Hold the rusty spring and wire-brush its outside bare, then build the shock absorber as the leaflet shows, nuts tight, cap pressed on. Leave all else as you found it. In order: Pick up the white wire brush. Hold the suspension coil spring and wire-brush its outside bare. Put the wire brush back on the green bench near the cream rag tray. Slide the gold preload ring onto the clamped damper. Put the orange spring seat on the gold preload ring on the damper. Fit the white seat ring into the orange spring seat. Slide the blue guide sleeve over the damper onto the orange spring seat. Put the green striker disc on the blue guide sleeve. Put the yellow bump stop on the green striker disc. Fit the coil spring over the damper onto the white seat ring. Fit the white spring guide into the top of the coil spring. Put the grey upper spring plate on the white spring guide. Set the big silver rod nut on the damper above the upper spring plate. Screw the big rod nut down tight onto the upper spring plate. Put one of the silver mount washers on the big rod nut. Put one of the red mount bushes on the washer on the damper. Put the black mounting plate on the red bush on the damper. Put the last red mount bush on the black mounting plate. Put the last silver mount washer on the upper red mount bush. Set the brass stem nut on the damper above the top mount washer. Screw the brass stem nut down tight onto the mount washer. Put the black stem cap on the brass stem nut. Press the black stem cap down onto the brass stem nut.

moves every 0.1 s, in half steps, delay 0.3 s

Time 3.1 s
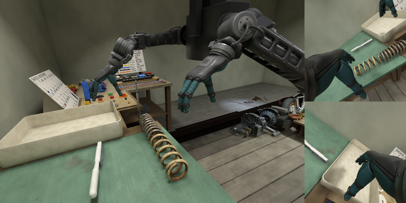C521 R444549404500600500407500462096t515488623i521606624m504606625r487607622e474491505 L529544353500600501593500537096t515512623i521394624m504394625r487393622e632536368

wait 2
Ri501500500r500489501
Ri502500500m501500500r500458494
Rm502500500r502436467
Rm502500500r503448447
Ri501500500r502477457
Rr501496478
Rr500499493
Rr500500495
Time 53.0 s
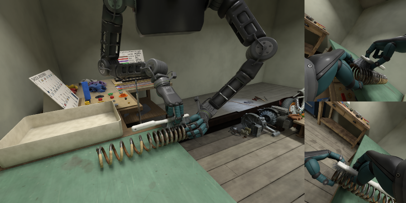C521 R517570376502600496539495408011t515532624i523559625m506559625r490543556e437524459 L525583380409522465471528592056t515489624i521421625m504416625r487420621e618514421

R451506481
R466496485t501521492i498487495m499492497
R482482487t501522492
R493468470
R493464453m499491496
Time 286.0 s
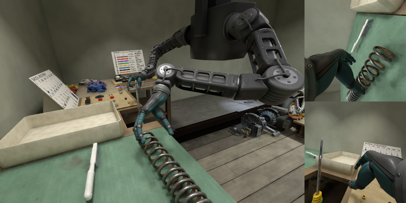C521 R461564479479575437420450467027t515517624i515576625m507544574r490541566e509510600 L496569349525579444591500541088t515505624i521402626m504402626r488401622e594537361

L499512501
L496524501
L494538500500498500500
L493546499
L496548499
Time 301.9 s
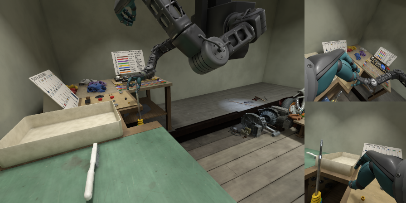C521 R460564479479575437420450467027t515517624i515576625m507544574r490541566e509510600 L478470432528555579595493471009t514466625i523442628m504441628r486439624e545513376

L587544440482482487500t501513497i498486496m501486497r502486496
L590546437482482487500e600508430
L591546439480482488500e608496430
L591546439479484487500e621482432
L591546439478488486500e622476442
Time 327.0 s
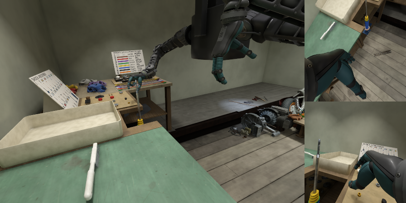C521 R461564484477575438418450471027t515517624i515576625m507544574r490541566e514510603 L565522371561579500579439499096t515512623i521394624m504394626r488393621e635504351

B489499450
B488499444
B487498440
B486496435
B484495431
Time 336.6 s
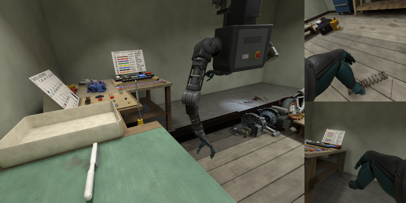C521 R635589636437575522468450581027t515517624i515576625m507544574r490541566e756534586 L586703476473593474408482534088t515505624i521402625m504402625r488400621e552579461

R500542500e500542500 L500542500e500542500
R500540500e500540500 L500542500e500542500
R500540500e500540500 L500540500e499540499
R500542500e500542500 L500540500e500540500
R500542500e500542500 L500542500e500540500
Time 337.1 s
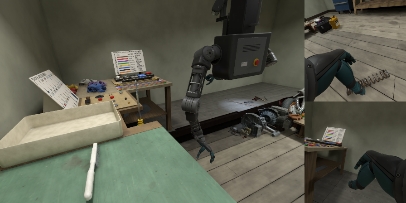C521 R635601636438575522468450581027t515517624i515576625m507544574r490541566e756548586 L587715476473593474408482534088t515505624i521402625m504402625r488400621e552593461

R500540500e500540500 L500540500e500542500
R501538501e501540499 L500538500e499540499
R500542500e500542500 L500542500e500542500
R501542499e500542500 L500542500e500542500
R500542500e500542500 L500542500e500542500
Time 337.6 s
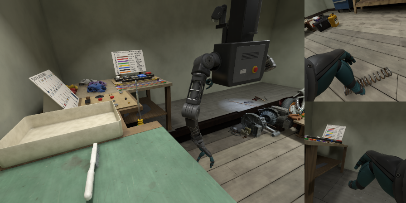C521 R635612636437575522468450581027t515517624i515576625m507544574r490541566e756559586 L587726476473593474408482534088t515505624i521402625m504402625r488400621e552604461

R500540500e500540500 L500540500e499540499
R500542500e500542500 L500542500e500542500
R500542500e500542500 L500542500e500542500
R500544500e500542500 L500542500e500542500
R500542500e500542500 L500542500e500542500
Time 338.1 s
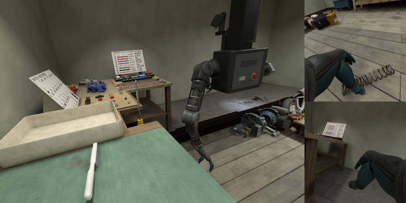C521 R635624636437575522468450581027t515517624i515576625m507544574r490541566e756570586 L587737476473593474408482534088t515505624i521402625m504402625r488400621e552616461

R500540500e500540500 L500540500e499540499
R500540500e500540500 L500540500e500540500
R500538500e500540500 L500538500e500540500
R500540500e500540500 L500542500e500540500
R500542500e500542500 L500542500e500542500
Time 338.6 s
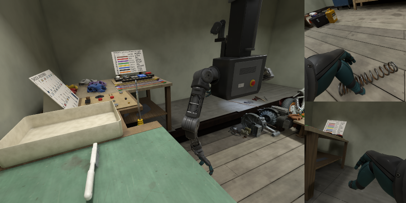C521 R636635636437575522468450581027t515517624i515576625m507544574r490541566e756581586 L587749476473593474408482534088t515505624i521402625m504402625r488400621e552627461

R500542500e500542500 L500542500e500542500
R500542500e500542500 L500540500e500540500
R500538500e500538500 L500538500e499538499
R500532500e501536501 L500532500e496536493
R500524500e503530500 L500524500e494530491
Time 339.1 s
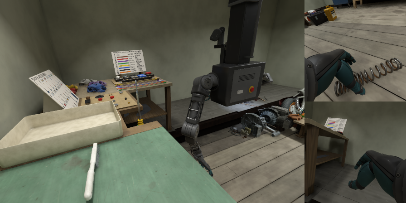C521 R636646636437575522468450581027t515517624i515576625m507544574r490541566e756593586 L587760476473593474408482534088t515505624i521402625m504402625r488400621e552638461

R500516500e501520499 L499516499e496520496
R500508500 L500510500e497510500
Le501504501
hold
R500502500 L500502500
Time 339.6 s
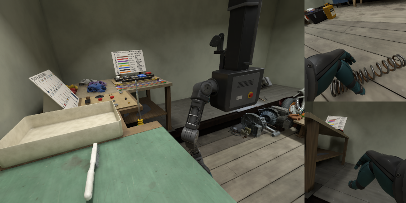C521 R636653636437575522468450581027t515517624i515576625m507544574r490541566e757599586 L587767475473593474408482534088t515505624i521402625m504402625r488400621e551645459

hold
hold
L499510496
L497520491
L497532486500498500500
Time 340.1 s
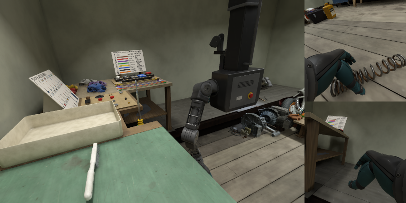C521 R636653636437575522468450581027t515517624i515576625m507544574r490541566e756600586 L587767475473593474408482534088t515505624i521402625m504402625r488400621e552645460

L496542482
L496546482
L497544486
L499542493
L500540497
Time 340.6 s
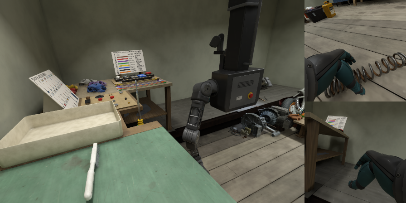C521 R636654636438575522468450581027t515517624i515576625m507544574r490541566e756600586 L586775472473593473407482533088t515505624i521402625m504402625r488400621e556648464

L500540500
L500538500
L500532500
L500524500
L500512500
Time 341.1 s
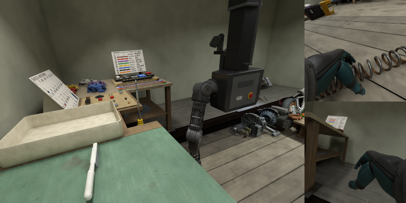C521 R636654636438575522468450581027t515517624i515576625m507544574r490541566e756600586 L585786470473593473407482533088t515505624i521402625m504402625r488400621e565654474

hold
Lt500495500i500506500m500506500r499506501
hold
L500502500499500501500i500506500m500506500
Lt500496500i500506500m500505500r500506500
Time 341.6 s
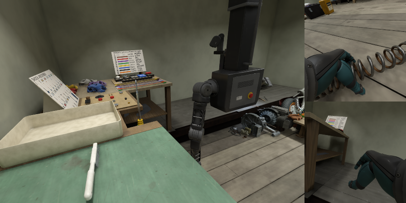C521 R636654636437575522468450581027t515517624i515576625m507544574r490541566e756600586 L585790471473593474407483533087t515505624i521402625m504402625r488401621e569655480

Lt500496500i500506500m500505500r499505500
Lt500496500i500506500m500505500r499505500
Lt500496500i500506500m500505500r499506500
Lt500496500i500506500m500505500
Lt500496500i500501500m500505500r500506500
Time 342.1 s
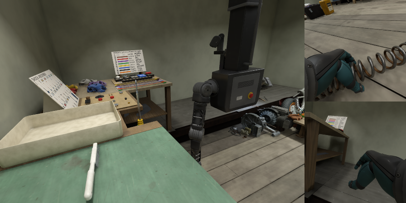C521 R636654636438575522468450581027t515517624i515576625m507544574r490541566e756600586 L586791471474593473407483533071t515498625i521412625m504411625r488406621e569656480

Lt500496500m500505500r500506500
Lt500496500m500505500r500506500
Lt500496500m500505500r500505500
Lt500496500m500505500r500505500
Lt500496500m500505500r500505500
